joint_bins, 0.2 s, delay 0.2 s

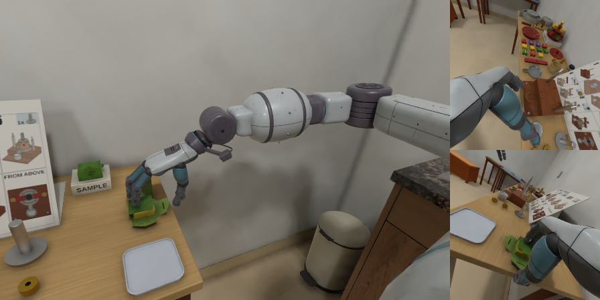R joints 124 22 -96 98 89 -34 -2, 703 225 34, 4 21 -98, 21 95 21, 84, tips 21 6 153, 30 110 154, 6 111 155. L joints -10 56 82 130 66 -93 112, 457 667 220, 69 -28 -67, 0 -92 39, 119, tips 21 13 152, 30 -130 154, 6 -130 154. Torso joints 275. Camera 193 370 453, 74 -50 -45, -53 -85 8

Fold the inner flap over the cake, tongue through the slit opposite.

128 128 128 128 127 129 129 148 128 131 128 128 125 128 128 125 128 128 128 128 128 128 128 128 255 128 128 128 128 128 128 128 128 128 128
